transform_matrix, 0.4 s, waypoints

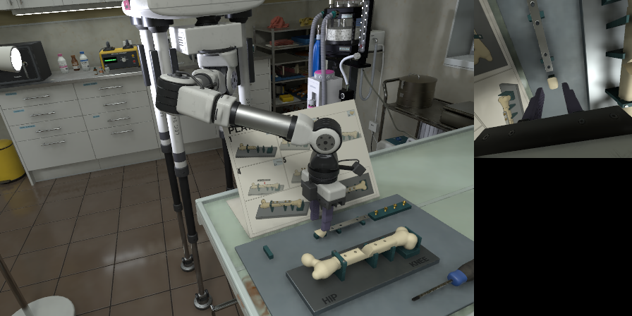R 772 19 59, 0 -1 -100, 100 -8 0, 36. Base. Camera 1256 -398 552, -82 35 -45, 43 90 -7
matrix: 0.077 0.997 0.003 0.772 0.997 -0.077 -0.011 0.019 -0.011 0.004 -1.000 0.059; gripper: 0.036
base: 0.000 0.000 0.000

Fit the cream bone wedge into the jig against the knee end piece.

matrix: 0.078 0.997 0.003 0.773 0.997 -0.078 -0.011 0.020 -0.011 0.003 -1.000 0.030
